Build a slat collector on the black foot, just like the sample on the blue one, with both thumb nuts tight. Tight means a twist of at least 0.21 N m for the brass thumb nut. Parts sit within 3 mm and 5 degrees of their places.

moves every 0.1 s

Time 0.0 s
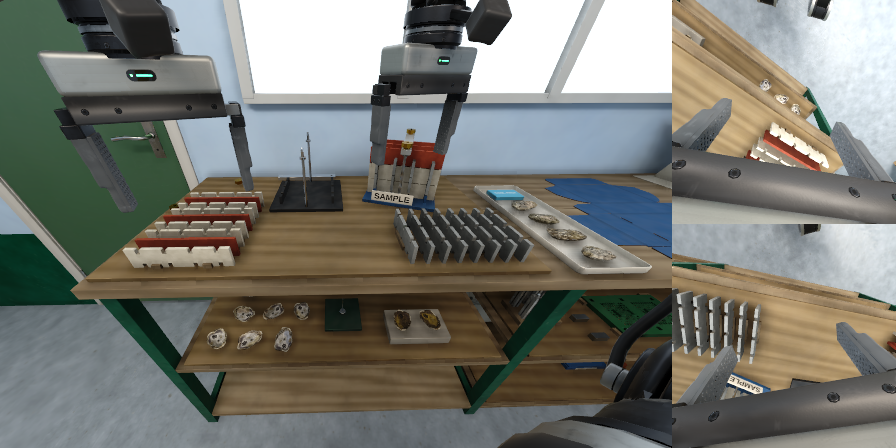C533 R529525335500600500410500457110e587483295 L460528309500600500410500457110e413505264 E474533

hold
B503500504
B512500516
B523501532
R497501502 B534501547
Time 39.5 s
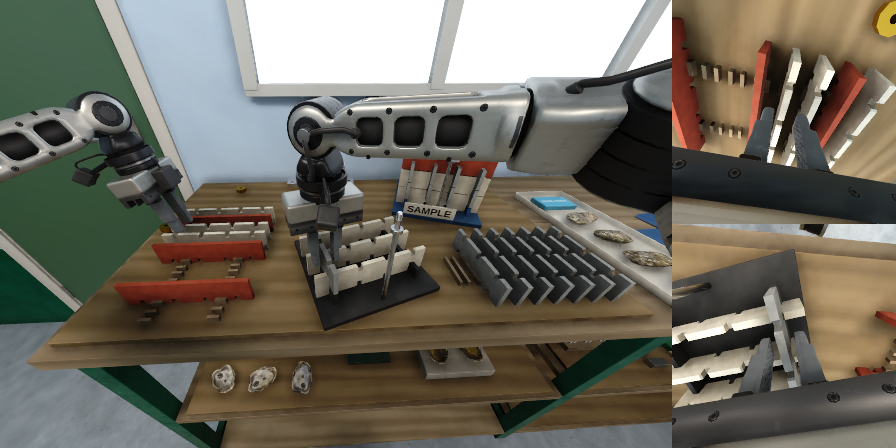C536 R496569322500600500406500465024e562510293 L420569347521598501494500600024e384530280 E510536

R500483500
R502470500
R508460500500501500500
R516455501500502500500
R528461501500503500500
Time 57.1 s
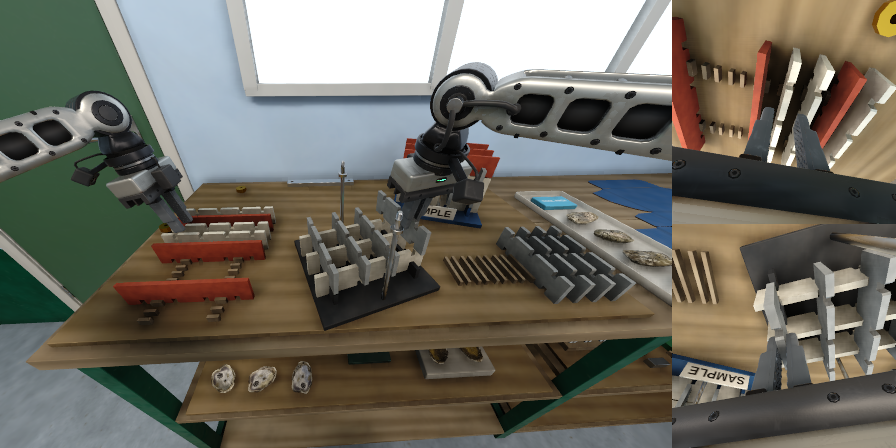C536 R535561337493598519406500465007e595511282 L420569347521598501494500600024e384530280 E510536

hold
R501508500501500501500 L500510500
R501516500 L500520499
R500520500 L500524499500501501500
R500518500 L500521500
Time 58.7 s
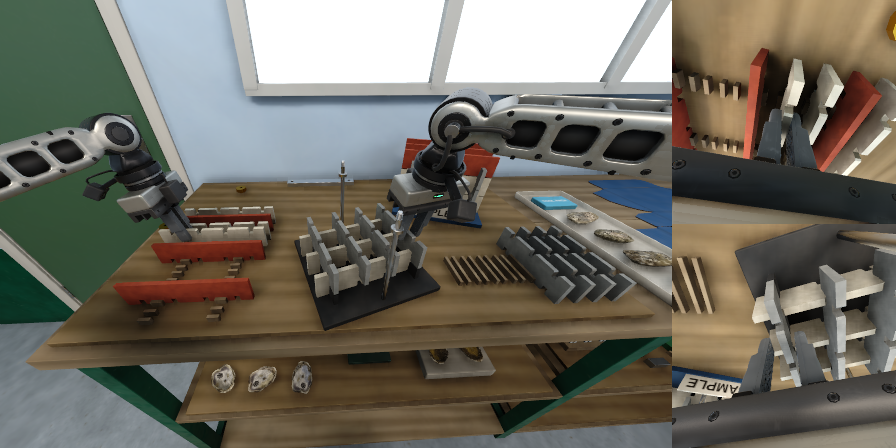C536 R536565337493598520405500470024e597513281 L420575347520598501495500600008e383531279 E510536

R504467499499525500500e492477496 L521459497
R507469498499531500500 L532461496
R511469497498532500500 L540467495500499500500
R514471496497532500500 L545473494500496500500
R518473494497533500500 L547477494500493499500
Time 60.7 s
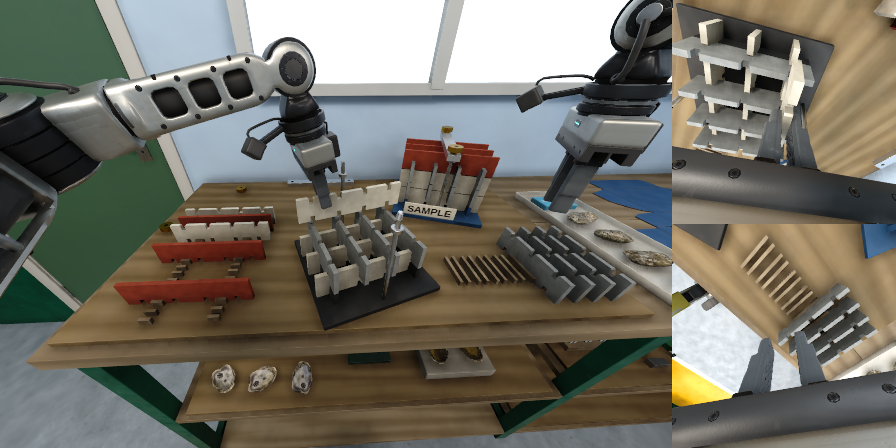C536 R588545326503600498551500586024e612502260 L496554344519598507465500594008e422516309 E510536

R523522499502533502500
R520526499502533501500
R516528499501532501500
R511529500501532501500
R508530500500532500500e505508497
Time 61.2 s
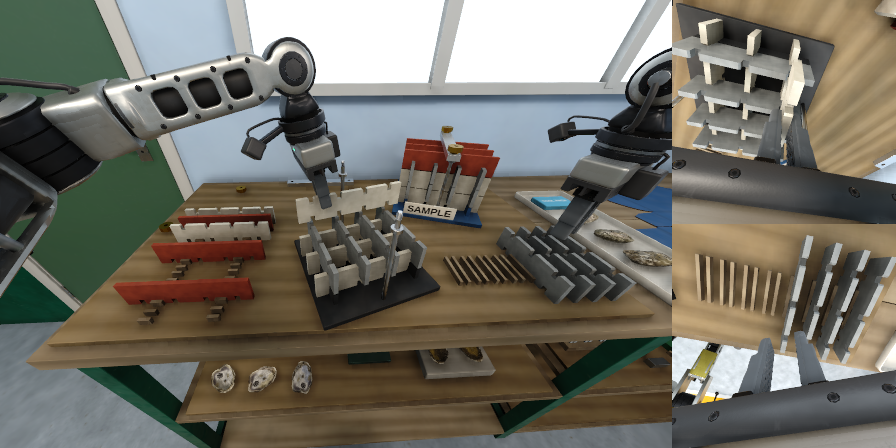C536 R598559326499600500591500541024e618508256 L496554344519598507465500594008e422516309 E510536

R506529499500529500500e503505499
R503524500500524500500
R501516500500516500500
R500507500500507500500
hold
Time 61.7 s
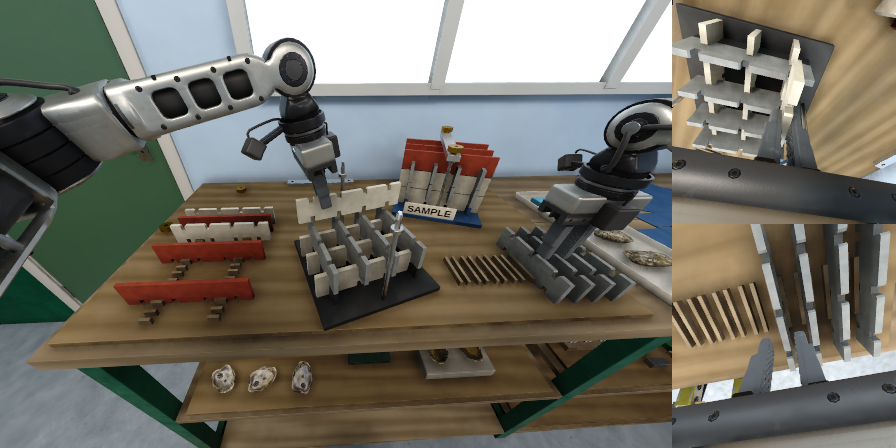C536 R599570325499600500600501505024e619511256 L496554344519598507465500594008e422516309 E510536

hold
L500508500
L499517500
L499520500
L500518500
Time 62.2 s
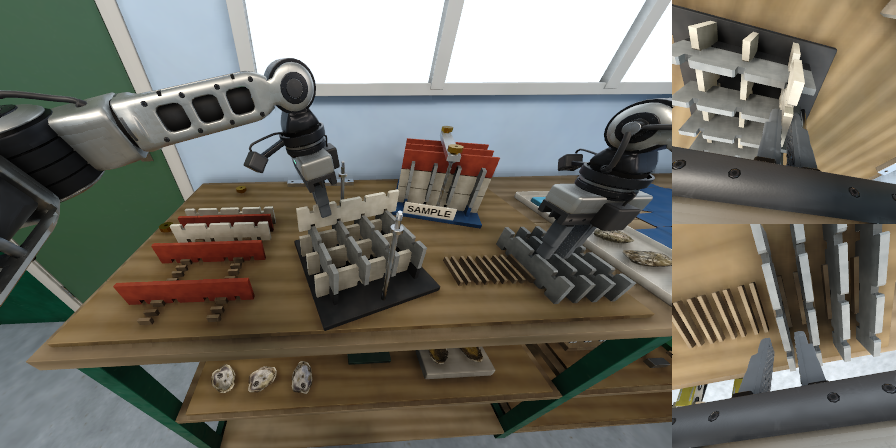C536 R599570325499600500600501505024e619511256 L496560344519598507465500594008e421519309 E510536

L500511500
hold
L500500500
hold
L500500500500500500516
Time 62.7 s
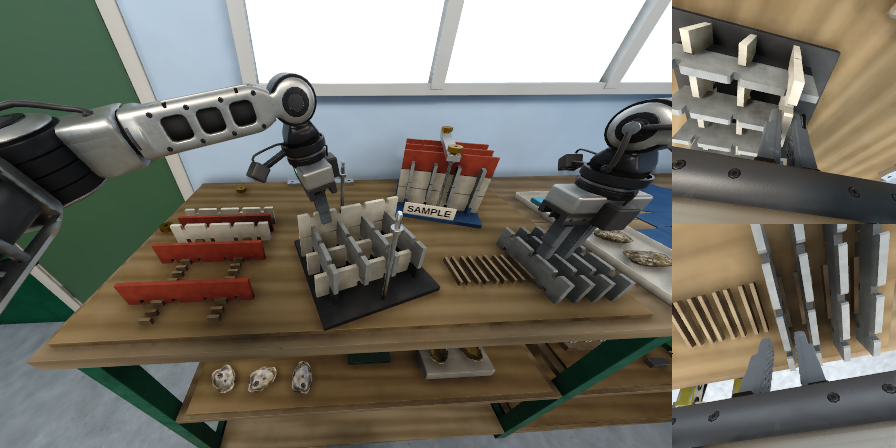C536 R599570325499600500600501505024e619511256 L496563344519598507465500594008e421521309 E510536

hold
L500499500
L500498500
L500495500
L498484500
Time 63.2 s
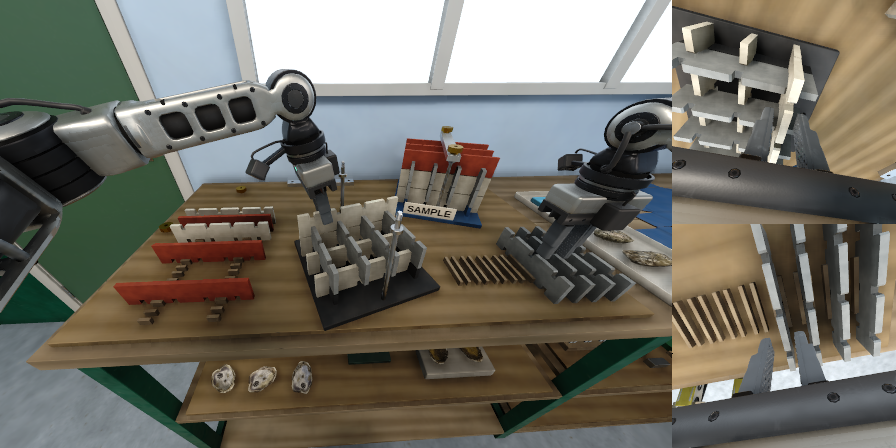C536 R599570325499600500600501505024e619511256 L496561344519598507465500594024e421520309 E510536

L494473499e498485496
L484469498500501501500
L472471497499502503500
L460480501498503504500
L452489506499505504500
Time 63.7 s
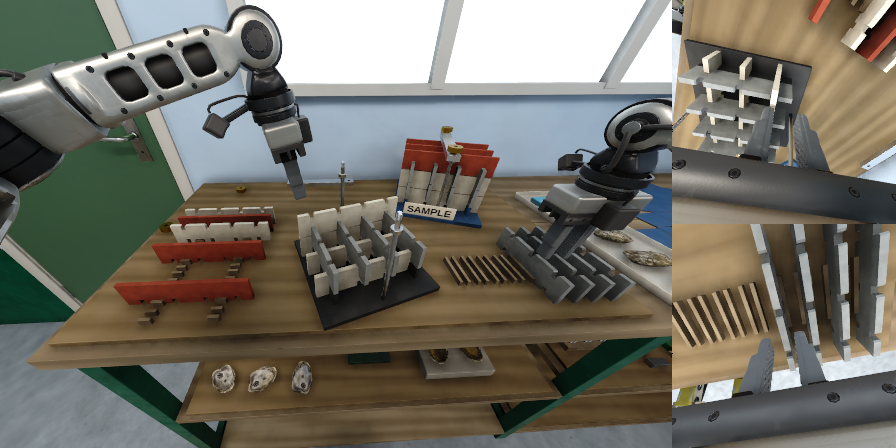C536 R599570325499600500600501505024e619511256 L481547344516599505468500595024e415514305 E510536

L448496510499506504500
L448500512499506504500e478504488
L448504514499506504500e480503488
L448507515499506504500e482505489
L450513514499506504500e484507490
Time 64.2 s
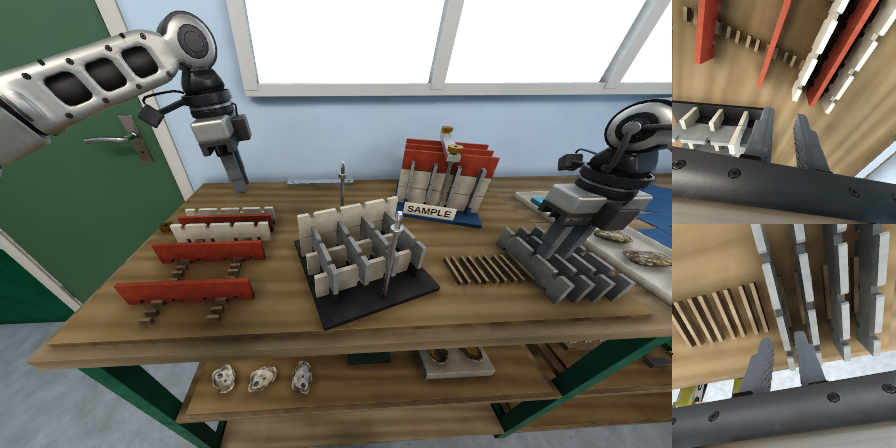C536 R599570325499600500600501505024e619511256 L453549351510600502480500598024e404517299 E510536

L453521513499506504500
L459531511499506504500
L467539509500506504500
L477545507500506504500
L486547504500506504500
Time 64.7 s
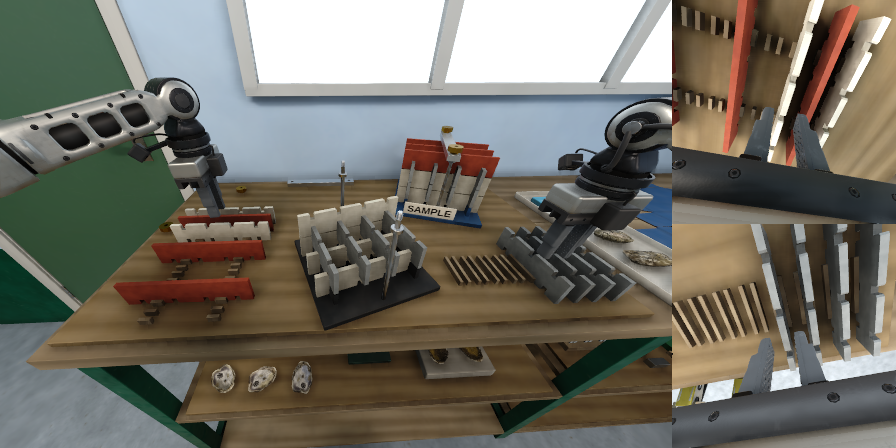C536 R599569325499600500600501505024e619511256 L435569356503600500491500600024e397525295 E510536

R500500500 L493541502500504503500
L498531500500503502500e499507500
L500517500
hold
hold
hold
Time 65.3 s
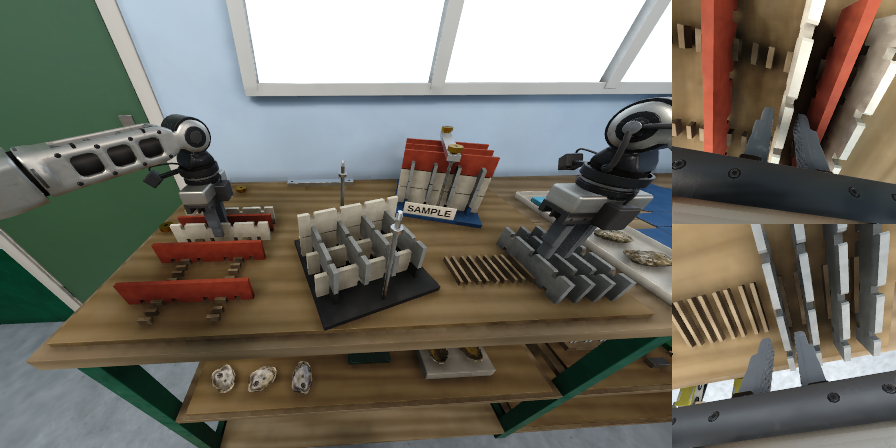C536 R599569325499600500600501505024e619511256 L434580356500600500495500600024e396528295 E510536

L500500500500500500476
hold
L500500500
hold
L501492500500499500500
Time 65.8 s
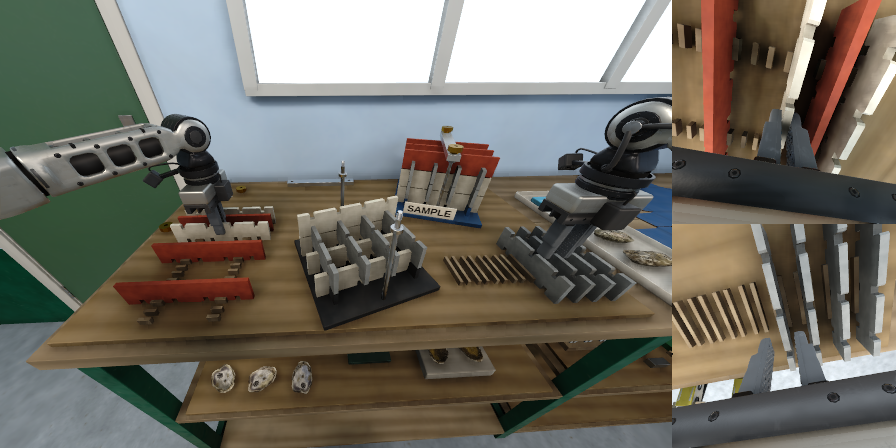C536 R599569325499600500600501505024e619511256 L434580356500600500495500600008e396528295 E510536

L501478499
L508466498501497500500
L518461495500495500500
L529463492500495500500
L536468489500494500500
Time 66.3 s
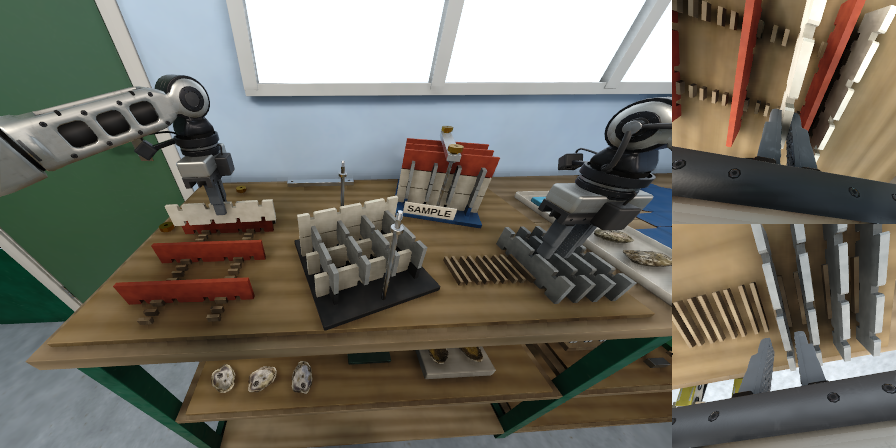C536 R599569325499600500600501505024e619511256 L441563354500600501489500599008e399523297 E510536

L541473487500494500500e517484510
L543477487500494500500e520484511
L545480487500494500500e523485512
L546482487499493500500
L546483487499493499500
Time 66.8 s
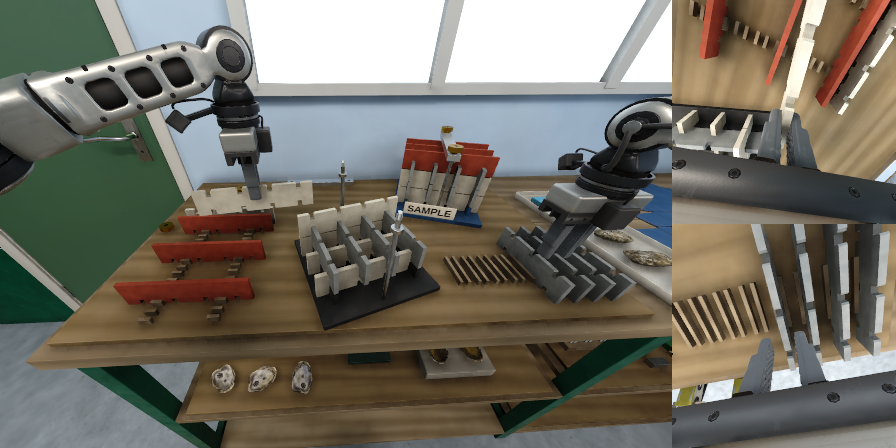C536 R599569325499600500600501505024e619511256 L465551347500600500476500597008e411515303 E510536

L547485487500494499500
L548488488500494500500
L549492489500494500500
L549496489500495500500e536490508
L549500489e537492506
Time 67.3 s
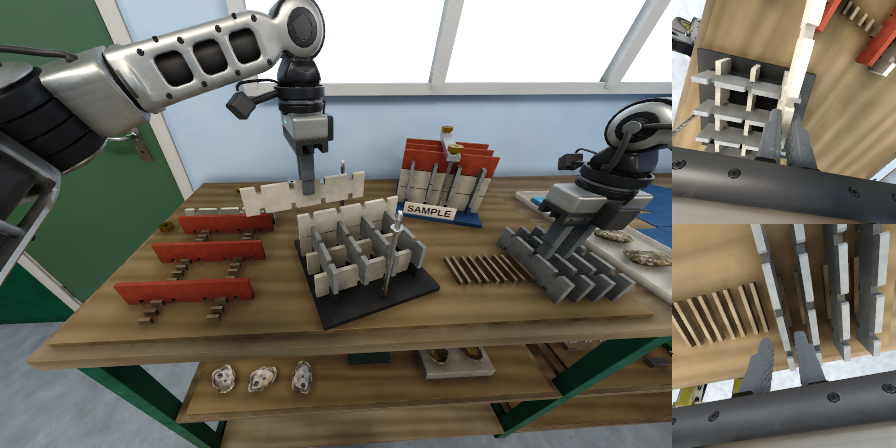C536 R599570325499600500600501505024e619511256 L491546340500600500465500594008e429510309 E510536

L548505490501499499500e537496506
L547511491500499499500e536501505
L537516492
L524520495
L511517498
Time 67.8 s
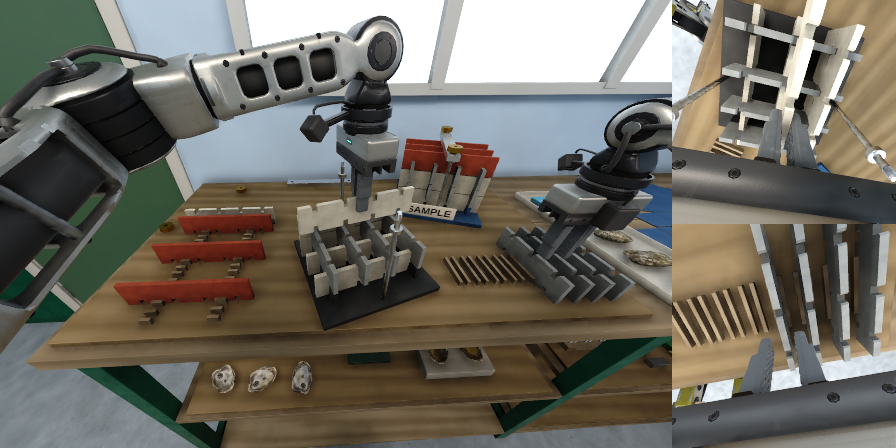C536 R599570325499600500600501505024e619511256 L512552336500600500464500593008e446511311 E510536

L503508499
hold
L500500500
hold
L500504501
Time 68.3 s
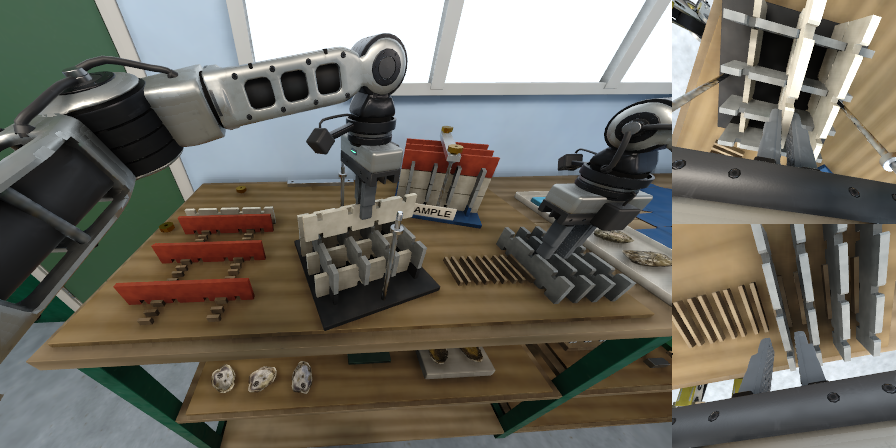C536 R599570325499600500600501505024e619511256 L513555336500600500464500593008e446512312 E510536

L501513501500501500500
L501519500
L500521500
L500516500
hold
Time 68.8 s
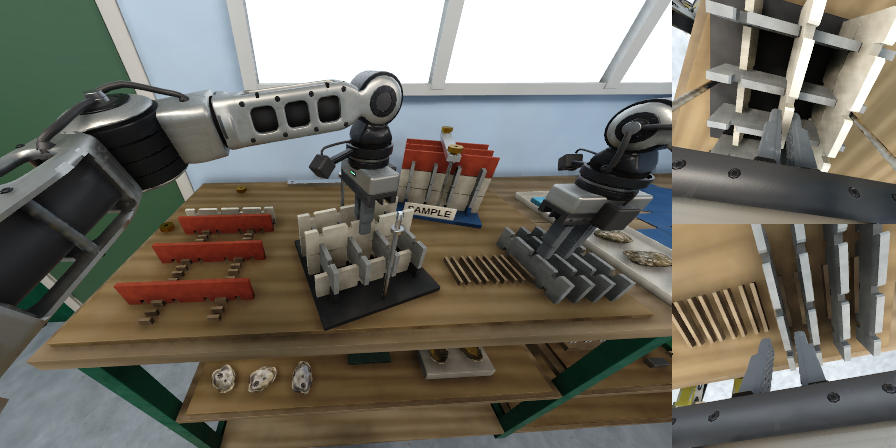C536 R599570325499600500600501505024e619511256 L514563336500600500465500594008e446517313 E510536

hold
hold
L500502500500500500516
L500501500
L500499501
L500495500
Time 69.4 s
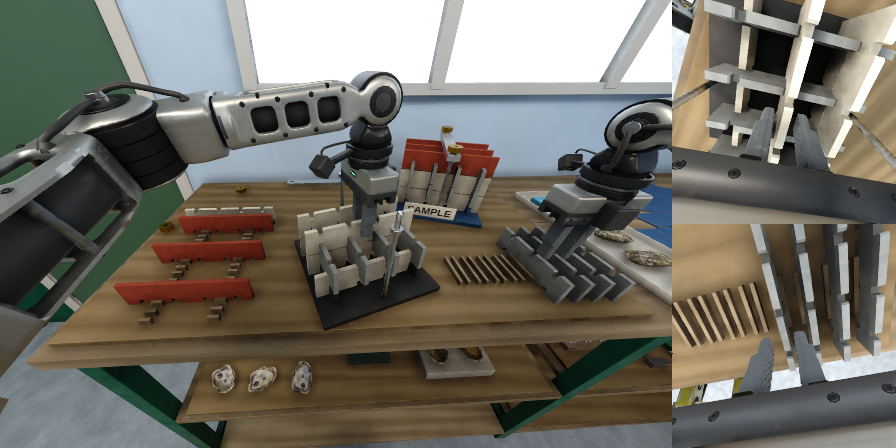C536 R599570325499600500600501505024e619511256 L513563336500600500465500594024e446517313 E510536

L500484500
L498472501e502484496
L493461504e500479494
L487457508e498479493
L477464515
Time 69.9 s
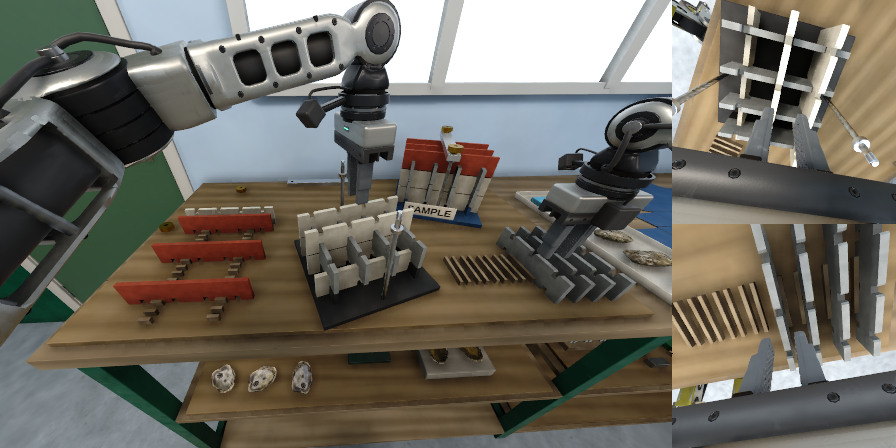C536 R599569325499600500600501505024e619510256 L509545339500600500465500594024e446509311 E510536

L469475520500502500500
L462489524500504500500
L458499527500506501500
L455505527500507501500
L455507526500508500500e476505498
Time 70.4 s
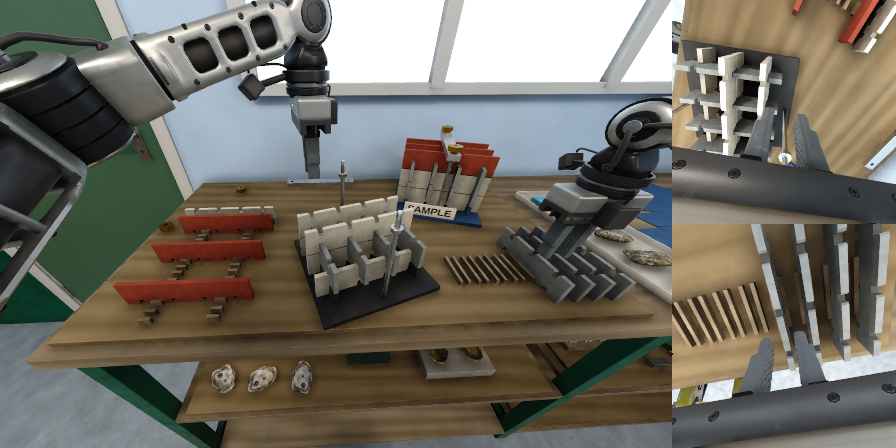C536 R599569325499600500600501505024e619510256 L487542352500600500474500597024e435509310 E510536

L455508525500508500500
L455509524501508500500
L455513523501507501500
L456515523500507500500
L459520522500508500500
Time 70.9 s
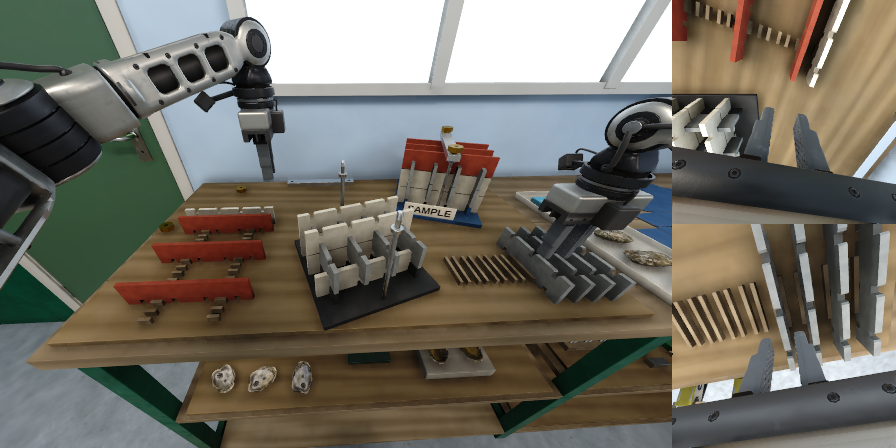C536 R599569325499600500600501505024e619511256 L463549365501600500489500599024e424514308 E510536

L461526521500507501500e488510498
L465533518500505501500
L471538515
L479543511
L487545507
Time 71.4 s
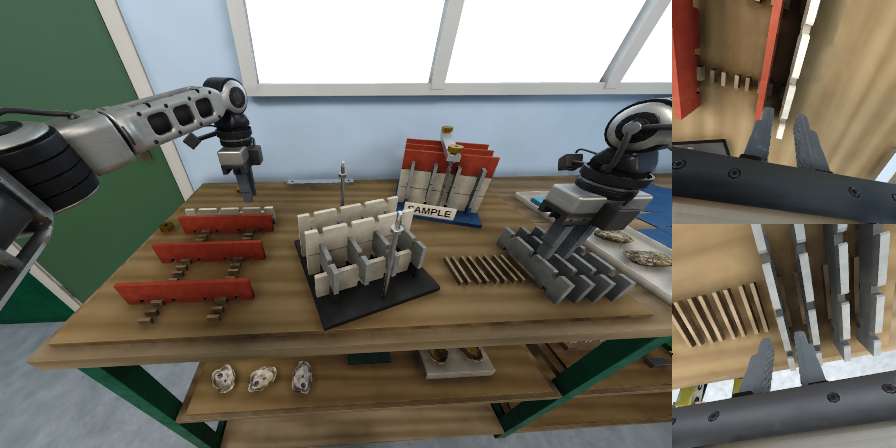C536 R599570325499600500600501505024e619511256 L447569373500600500495500600024e418522308 E510536

L494539503
L499530501
L500516500
hold
hold
hold
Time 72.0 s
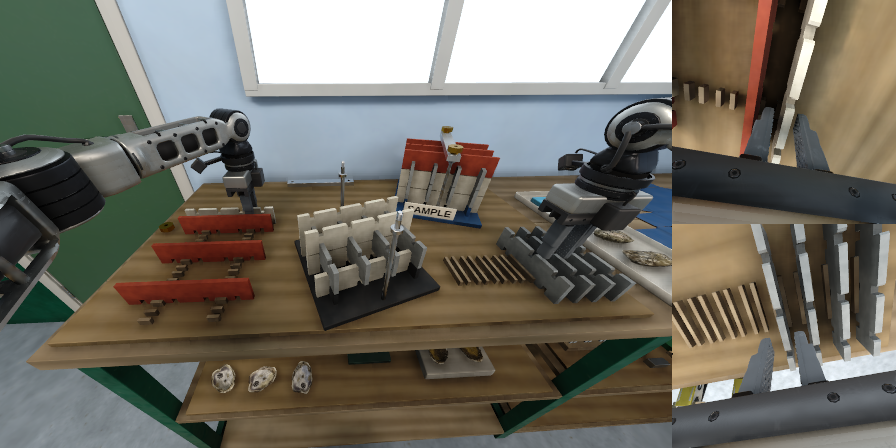C536 R599570325499600500600501505024e619511256 L446580374500600500495500600024e416529308 E510536

L500500500500500500476
hold
hold
hold
L501491500
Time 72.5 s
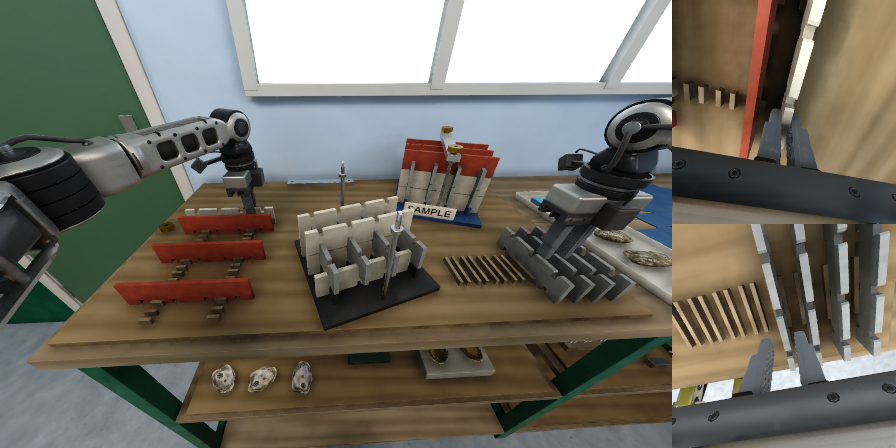C536 R599570325499600500600501505024e619511256 L446580374500600500495500600008e416529308 E510536

L501477500e503486500
L507464496
L516458490
L526460485500498500500
L533467480500496500500
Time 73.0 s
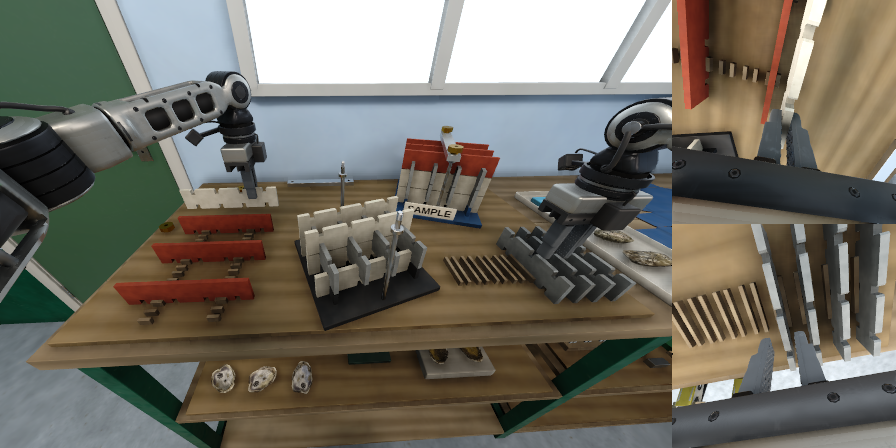C536 R599570325499600500600501505024e619511256 L453562370500600500493500600008e418520308 E510536

L538474477500495500500
L540479476500495500500e510487501
L542483475500495500500e513488502
L543485474499495500500e516490503
L543486475499495500500e520491504
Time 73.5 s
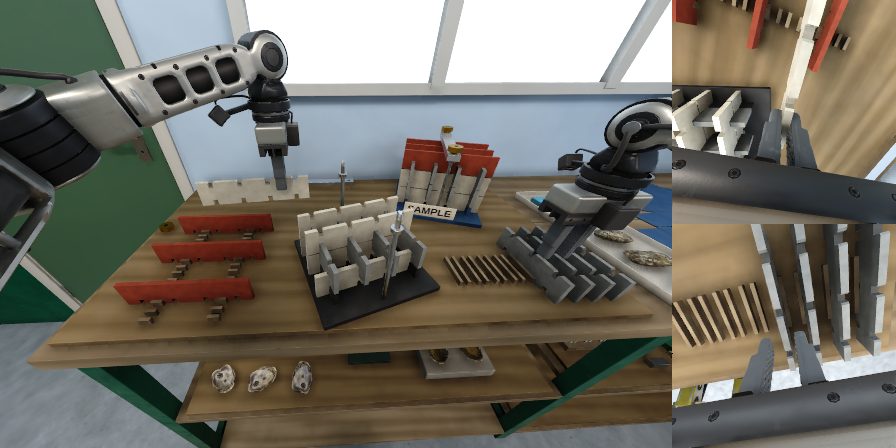C536 R599570325499600500600501505024e619511256 L475551357500600500484500599008e424514309 E510536

L544488476500495500500e523490504
L545491476500495500500e524492503
L546493476500496500500e527492503
L546495476500496500500e530493503
L546496477500495500500e531494501
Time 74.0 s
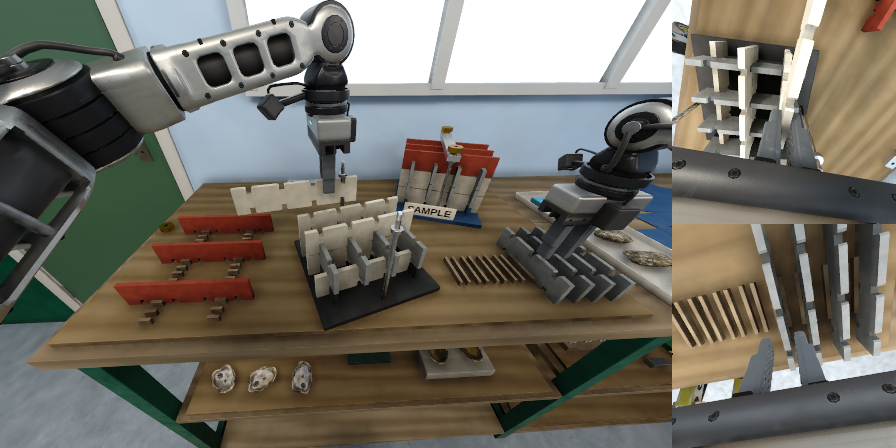C536 R599570325499600500600501505024e619511256 L500547343500600501475499597008e438510311 E510536

L546498477500495500500e534495500
L546500477500495500500e536497499
L545504477500495499500e535498498
L544510478500496499500e534501497
L535515482500497500500e529505498
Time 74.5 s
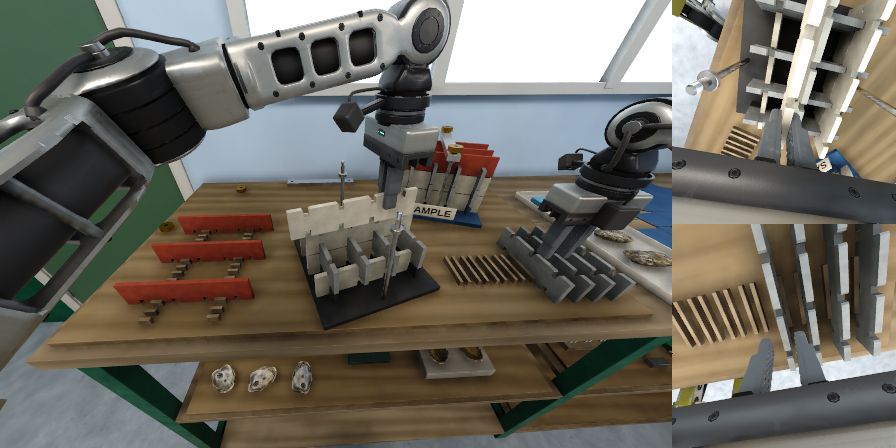C536 R599569325499600500600501505024e619511256 L524548331500600500466500594008e457508310 E510536

L523520489e517507499
L511517495
L504509498
hold
L499499500
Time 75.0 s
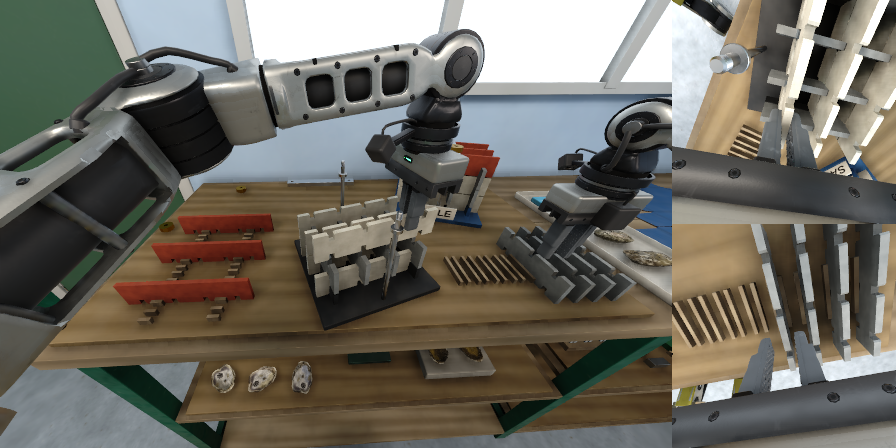C536 R599569325499600500600501505024e619511256 L531555328500600500465500594008e462511310 E510536

hold
R500505500 L499504500
R500515500500500499500 L500512500499501500500
R501522500 L500519500
R500523500 L500520500
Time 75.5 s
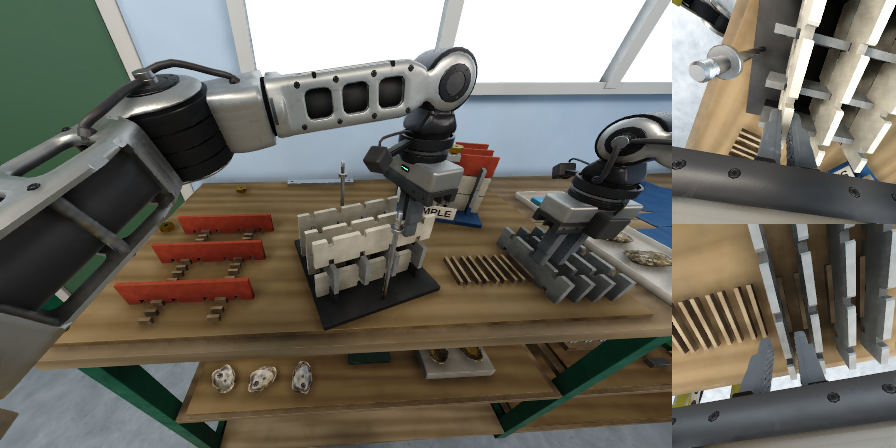C536 R599575325500600500600500505024e619512256 L531559328500600500465500594008e461513311 E510536

R500517500 L500514499500500501500
R500508500 L500507500
hold
hold
R500500500500501500476 L500500500500500500516
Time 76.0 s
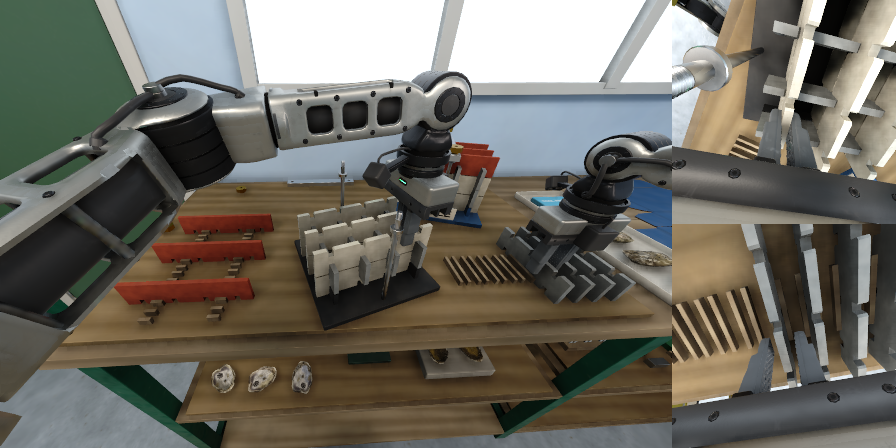C536 R599579326500600500600500505024e619514257 L531563328500600500465500594008e461515311 E510536

hold
R500500500500500500500
hold
R500492500 L499493500
R499477500 L497480499
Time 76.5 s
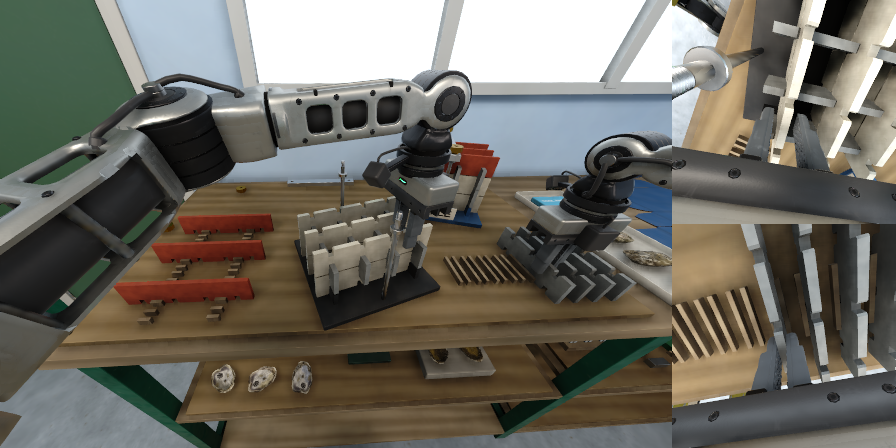C536 R599578325500600500600500505007e619514257 L531562328500600500465500594024e461515311 E510536

R492463500500498500500 L490471498
R483457500500496500500e493482501 L478470497
R474458500500494500500e489479505 L466476495
R467461499500493500500 L457484493500502500500e457491500
R462465499500493500500 L452491492500504500500e452494498
